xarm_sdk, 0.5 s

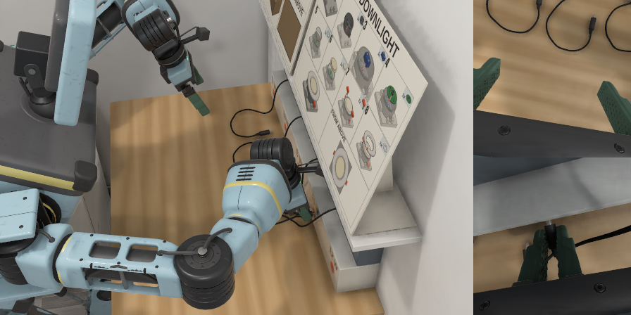R 630 -106 47, 37 0 -93, 0 -100 0, 12. L 437 173 198, 42 0 -91, 0 -100 0, 110. Camera 375 -941 1067, 9 71 -70, 99 -16 -3
right.set_servo_cartesian([630.3, -105.9, 47.0, 179.8, -21.9, 0.2])
right.set_gripper_position(89)
left.set_servo_cartesian([437.3, 172.9, 198.2, -180.0, -24.8, 0.1])
left.set_gripper_position(850)

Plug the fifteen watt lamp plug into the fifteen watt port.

right.set_servo_cartesian([642.3, -105.9, 48.1, 179.8, -22.6, 0.1])
right.set_gripper_position(3)
left.set_servo_cartesian([438.0, 172.9, 197.8, -180.0, -24.7, 0.1])
